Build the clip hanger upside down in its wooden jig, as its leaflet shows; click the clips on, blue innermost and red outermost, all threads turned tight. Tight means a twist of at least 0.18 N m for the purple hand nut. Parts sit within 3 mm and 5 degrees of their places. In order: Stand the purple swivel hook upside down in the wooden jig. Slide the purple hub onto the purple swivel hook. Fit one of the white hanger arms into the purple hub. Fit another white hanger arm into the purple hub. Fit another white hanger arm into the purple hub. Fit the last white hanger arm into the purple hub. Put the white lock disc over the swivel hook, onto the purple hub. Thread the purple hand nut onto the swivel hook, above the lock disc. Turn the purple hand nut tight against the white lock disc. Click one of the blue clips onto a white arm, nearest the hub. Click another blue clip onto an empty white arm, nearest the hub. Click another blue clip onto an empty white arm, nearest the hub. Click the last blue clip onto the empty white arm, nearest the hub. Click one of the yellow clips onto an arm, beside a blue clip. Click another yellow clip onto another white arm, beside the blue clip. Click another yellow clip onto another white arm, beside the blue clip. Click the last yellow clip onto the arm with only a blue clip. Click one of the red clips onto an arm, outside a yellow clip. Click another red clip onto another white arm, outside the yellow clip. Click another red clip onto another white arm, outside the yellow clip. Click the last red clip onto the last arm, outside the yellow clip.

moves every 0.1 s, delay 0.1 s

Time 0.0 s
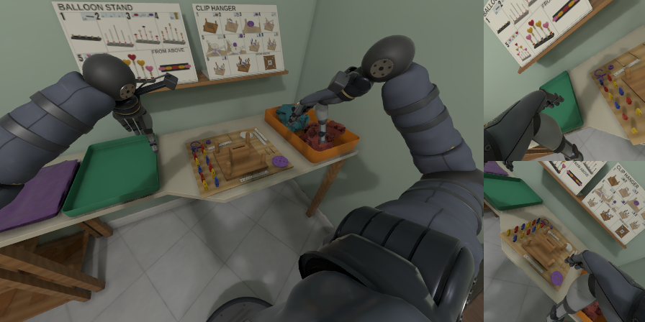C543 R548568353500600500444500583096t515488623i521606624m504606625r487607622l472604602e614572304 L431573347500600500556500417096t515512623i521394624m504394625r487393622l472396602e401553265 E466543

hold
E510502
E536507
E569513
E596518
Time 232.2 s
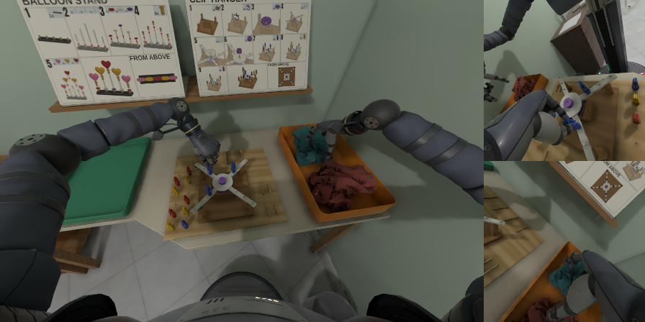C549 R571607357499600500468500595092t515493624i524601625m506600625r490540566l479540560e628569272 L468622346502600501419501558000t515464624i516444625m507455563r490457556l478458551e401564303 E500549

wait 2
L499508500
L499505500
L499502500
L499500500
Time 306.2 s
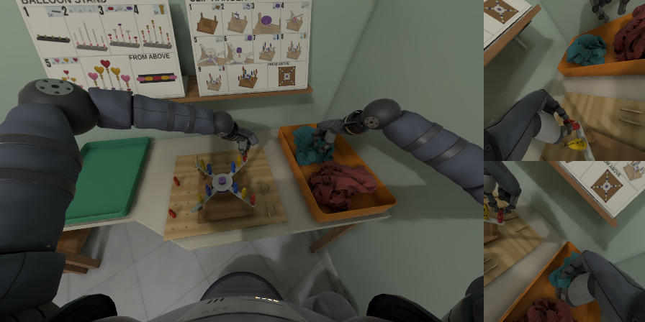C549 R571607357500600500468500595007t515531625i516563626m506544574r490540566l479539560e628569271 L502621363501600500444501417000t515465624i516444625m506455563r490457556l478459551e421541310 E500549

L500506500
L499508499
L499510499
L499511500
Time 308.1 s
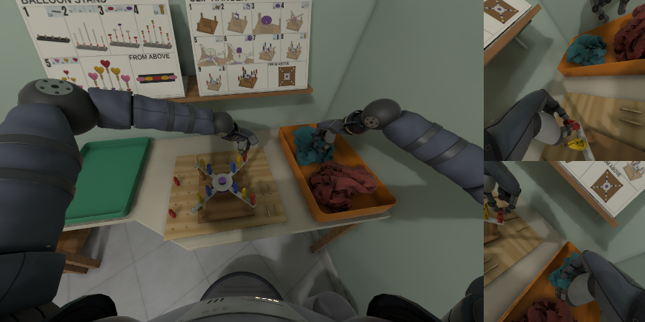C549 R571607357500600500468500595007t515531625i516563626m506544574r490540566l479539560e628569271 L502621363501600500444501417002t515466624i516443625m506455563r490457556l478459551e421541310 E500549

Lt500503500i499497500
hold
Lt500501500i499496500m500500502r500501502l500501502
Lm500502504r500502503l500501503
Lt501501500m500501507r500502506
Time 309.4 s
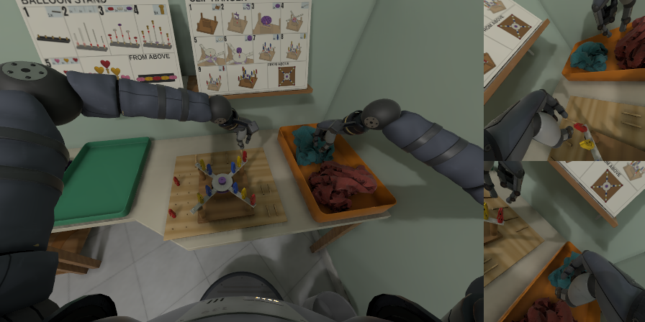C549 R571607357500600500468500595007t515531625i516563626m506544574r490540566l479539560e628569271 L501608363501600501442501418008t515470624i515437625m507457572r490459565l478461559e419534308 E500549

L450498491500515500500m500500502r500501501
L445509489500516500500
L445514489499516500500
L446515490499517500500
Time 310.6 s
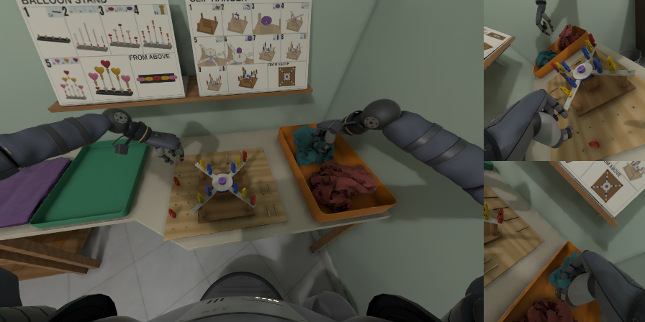C549 R571607357500600500468500595007t515531625i516563626m506544574r490540566l479539560e629569271 L433622349502600501403502476008t515470624i515437625m507457574r490460566l478460559e375556278 E500549

L483538497499506501500e503512503
L495534499e505512506
L500521500e503507503
hold
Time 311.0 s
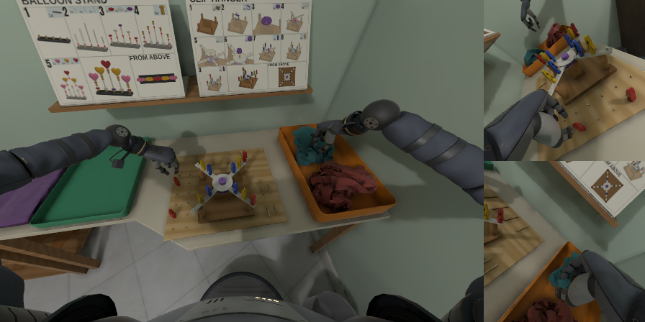C549 R571607357500600500468500595007t515531625i516563626m506544574r490540566l479539560e629569271 L426637347501600499401501484008t515470624i515437625m507457574r490460566l478460559e375562278 E500549

hold
hold
L501508500
L502517500501500501500
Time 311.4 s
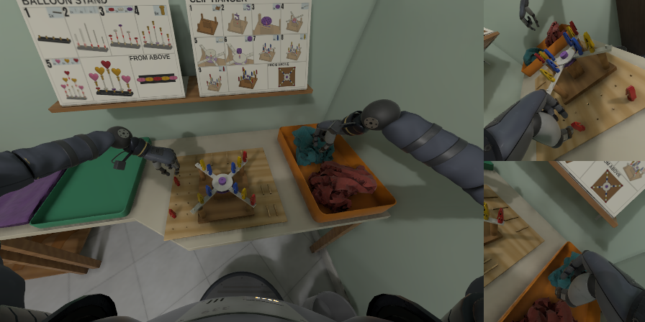C549 R571607357500600500468500595007t515531625i516563626m506544574r490540566l479539560e629569271 L426638347501600500401501484008t515470624i515437625m507457574r490460566l478460559e376562278 E500549

L501521500
L500519500
L500511500
hold
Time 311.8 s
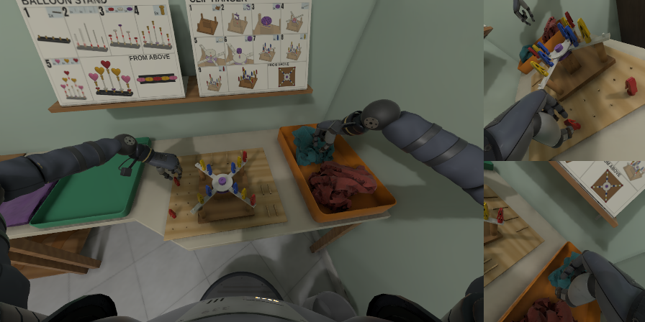C549 R571607357500600500468500595007t515531625i516563626m506544574r490540566l479539560e629569271 L427645347500600500401500484008t515470624i515437625m507457574r490460566l478460559e377566279 E500549

hold
Lt500497500i500504500
Lt500496500i500505500
Li500505500
Lt500497500i501505500
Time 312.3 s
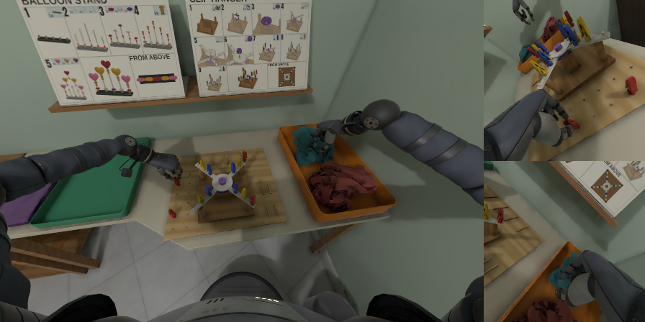C549 R571607357500600500468500595007t515531625i516563626m506544574r490540566l479539560e629569271 L427646347500600501401500484003t515467624i516440626m507457574r490460566l478460559e377566279 E500549

Lt500497500i501505500
Lt500499500i500503500
Lt501496499i501505498
L500501500t501491497i501510496m500500497r500500497l501500498
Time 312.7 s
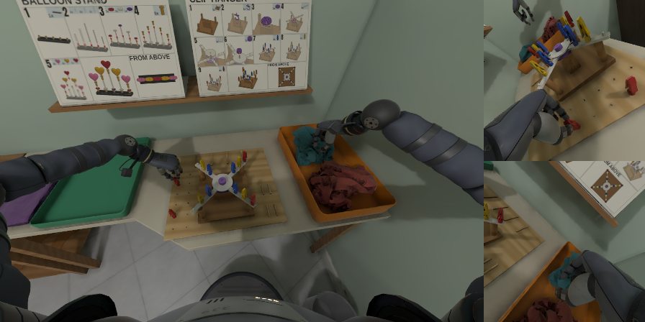C549 R571607357500600500468500595007t515531625i516563626m506544574r490540566l479539560e628569271 L427646347500600501401500484001t515466624i516443626m507457574r490460566l478460559e377566279 E500549

L500500500t501487496i502513495
L500493500m500500497r500500497l501500497
L500484500t501487496i502513495m500500497r500500497
L503474501500502500500m500500497l501500498
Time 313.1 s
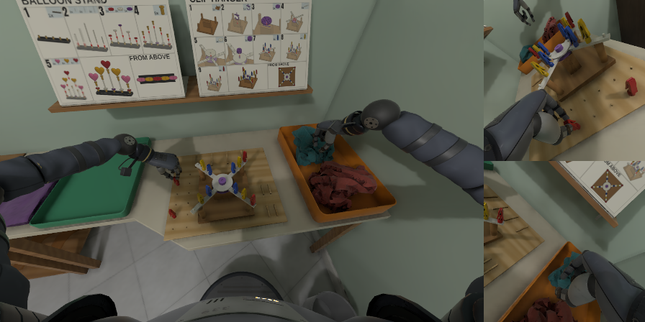C549 R571607357500600500468500595007t515531625i516563626m506544574r490540566l479539560e629569271 L427644347500600500401500484000t515465624i516445625m507457571r490460563l479460557e377566279 E500549

L508466503500506500500m500500497r500500497l500500498e501485504
L519464506500516500500e511486517
L530466510499526500500m500500497r500499497l500500498e523490529
L535468512499530500500e532491537
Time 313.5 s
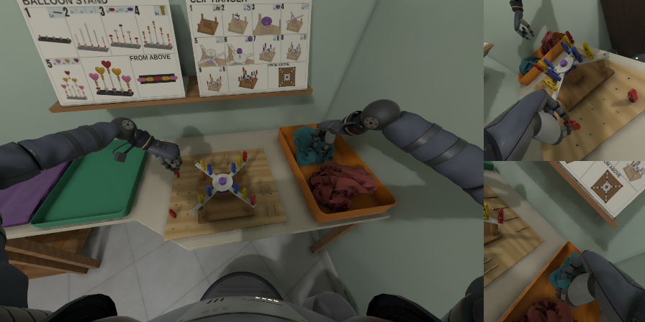C549 R571607357500600500468500595007t515531625i516563626m506544574r490540566l479539560e629569272 L433630349500600501400500501000t515465624i516445625m507457568r490460559l479460554e378561282 E500549

L536467513499530500500m500500497r500499498l500499498
L535467512500530500500
L533471511500529500500
L523488507500520501500t502487495m500499498r499499499l500499499
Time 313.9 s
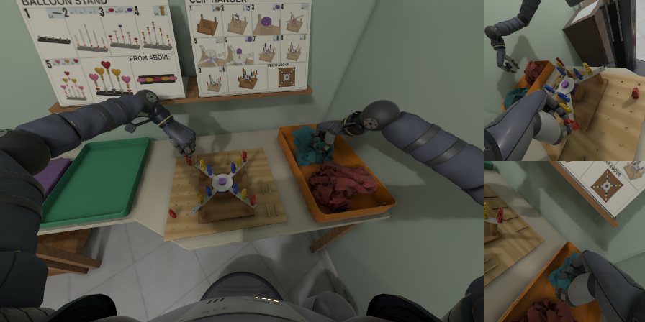C549 R571608357500600500468500595007t515531625i516563626m506544574r490540566l479539560e628569271 L448616355501600500411500545000t515465624i516445625m507456564r490459557l478459552e393557297 E500549

L512506504500510501500
L503509501500504500500
L500504500t502487496r500498499
L500500500500500500500
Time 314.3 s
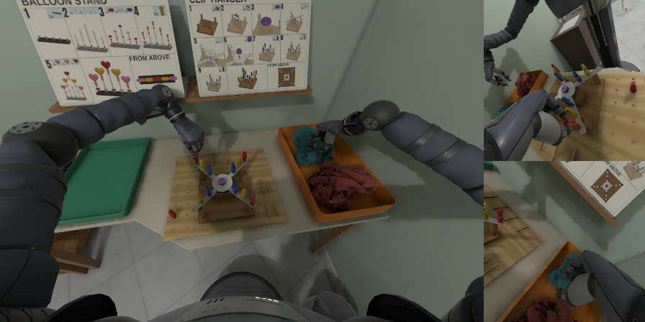C549 R571608357500600500468500595007t515531625i516563626m506544574r490540566l479539560e628569271 L453617356500600500418500558000t515464624i516445625m507455563r490458556l478459552e403558304 E500549

hold
L501500500
L500503500499500499500
L499505500
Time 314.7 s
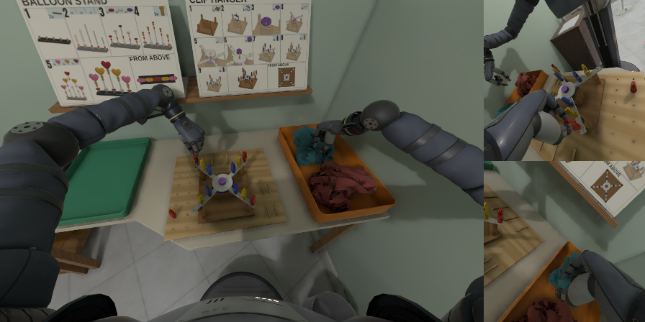C549 R571608357500600500468500595007t515531625i516563626m506544574r490540566l479539560e628569271 L453617356500600500418500558000t515464624i516445625m507455563r490457556l478459551e403558304 E500549

L499505501499500498500
L500505501
L501505500
L501505500
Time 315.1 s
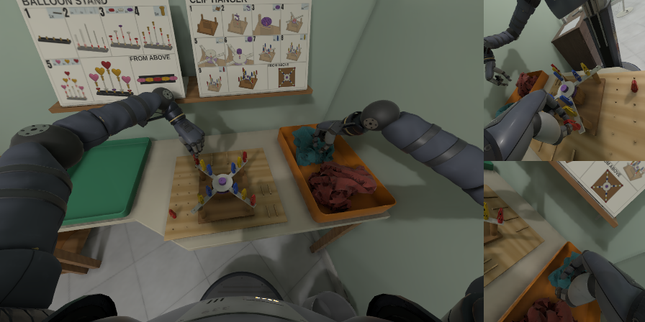C549 R571608357500600500468500595007t515531625i516563626m506544574r490540566l479539560e629569271 L453619357502600499419503558000t515464624i516445625m507455563r490457556l478459551e404560304 E500549

L500505500e501498501
L499504500
hold
L500500500
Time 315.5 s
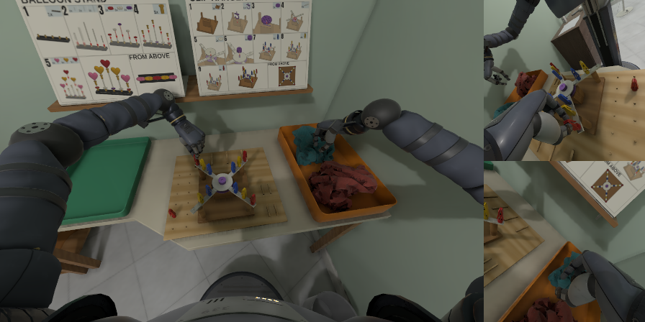C549 R571607357500600500468500595007t515531625i516563626m506544574r490540566l479539560e629569271 L453620357502600499419503558000t515464624i516445625m507455563r490457556l478459551e404559305 E500549

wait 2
L500502500
L500505500
L500507499
L500509499
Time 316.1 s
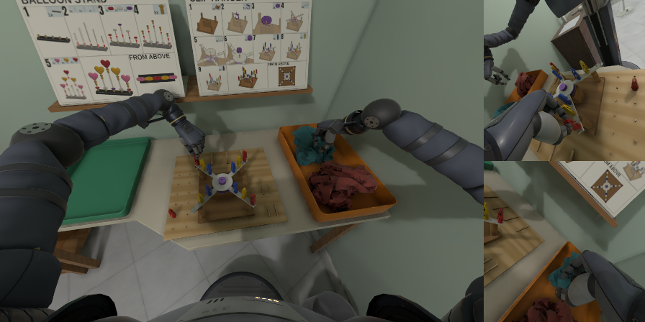C549 R571607357500600500468500595007t515531625i516563626m506544574r490540566l479539560e628569272 L453621357502600499418503558000t515464624i516445625m507455563r490457556l478459551e404559305 E500549

L499510500
L499510500
L499510500
L499509500499500500500
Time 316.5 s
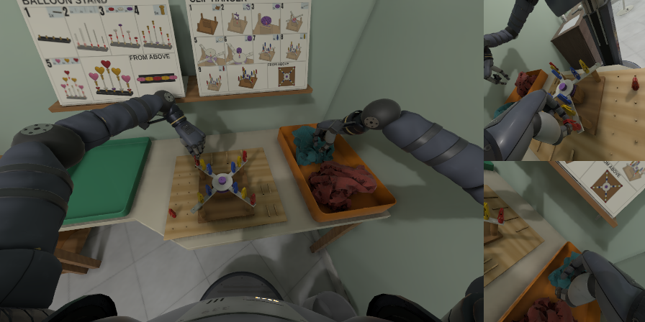C549 R571607357500600500468500595007t515531625i516563626m506544574r490540566l479539560e628569272 L453621357503600499418503558000t515464624i516444625m507455563r490457556l478459551e404560305 E500549

L499507500
L499504500
L499501500
L499499500
hold
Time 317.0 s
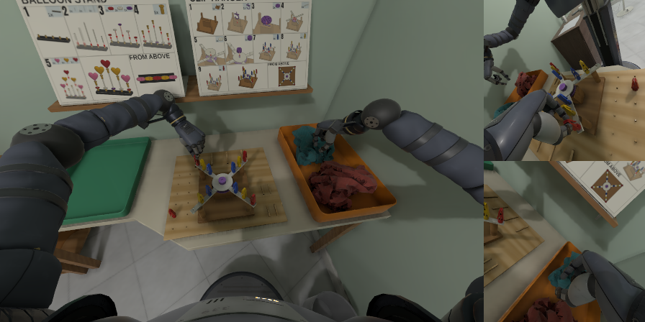C549 R571607357500600500468500595007t515531625i516563626m506544574r490540566l479539560e629569271 L453621357503600499418503558000t515464624i516444625m507455563r490457556l478459551e404559305 E500549

hold
Lt502490497i502509497
Lt501497499i501503499
Lt500501500i500499500
Lt500502500i499498500
Lt500503500i499497500
Lt500503500i499497500
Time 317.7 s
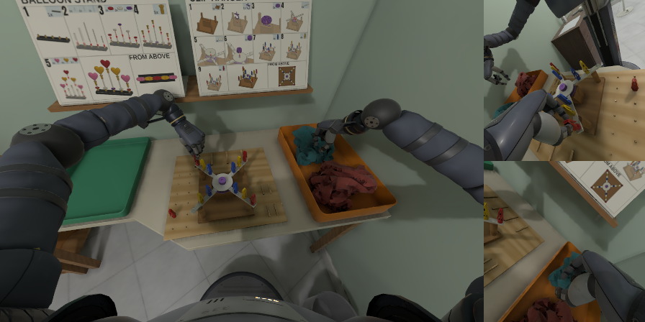C549 R571607357500600500468500595007t515531625i516563626m506544574r490540566l479539560e628569271 L453621357503600498418503558003t515467624i516442626m507455563r490457556l478459551e404559305 E500549

hold
Lt500501500i500497500m500502503r500501502l500501503
Li500497500m500501507r500502506
Lm500501507r500502504l501503504
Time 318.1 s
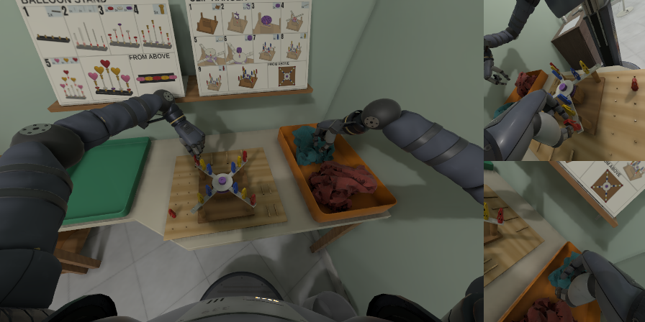C549 R571607357500600500468500595007t515531625i516563626m506544574r490540566l479539560e628569271 L453621357503600498418503558006t515469624i516439626m507457565r490457557l478459553e404559304 E500549

Lm500500503r500503504l501502503
L500499500m499500502r500502504l501501503
L500498500m499500502
L500491500l500500502
